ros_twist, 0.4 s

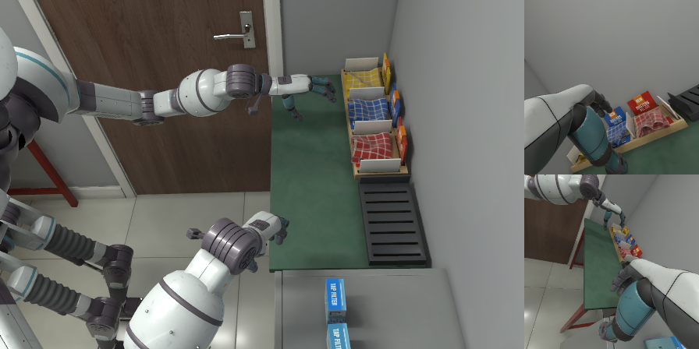R 692 -138 189, 1 0 -100, 50 86 0, 71, tips 21 13 153, 29 104 155, 5 103 154. L 834 377 169, 53 9 -84, -83 -13 -54, 100, tips 21 2 153, 30 -118 155, 6 -118 154. Base. Camera 781 -649 1125, -8 62 -78, 100 3 -8

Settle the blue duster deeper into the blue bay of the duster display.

right_twist: {linear: {x: 0.000, y: 0.000, z: 0.000}, angular: {x: 0.00, y: 0.00, z: 0.00}}
right_gripper: {position: 0.071}
right_thumb: {thumb_x: 0.000, thumb_y: 0.000, thumb_z: 0.000}
right_index: {index_x: 0.000, index_y: 0.000, index_z: 0.000}
right_middle: {middle_x: 0.000, middle_y: 0.000, middle_z: 0.000}
left_twist: {linear: {x: -0.063, y: -0.096, z: 0.029}, angular: {x: -0.01, y: 0.02, z: 0.10}}
left_gripper: {position: 0.100}
left_thumb: {thumb_x: 0.000, thumb_y: 0.000, thumb_z: 0.000}
left_index: {index_x: 0.000, index_y: 0.000, index_z: 0.000}
left_middle: {middle_x: 0.000, middle_y: 0.000, middle_z: 0.000}
cmd_vel: {linear: {x: 0.000, y: 0.000}, angular: {z: 0.000}}
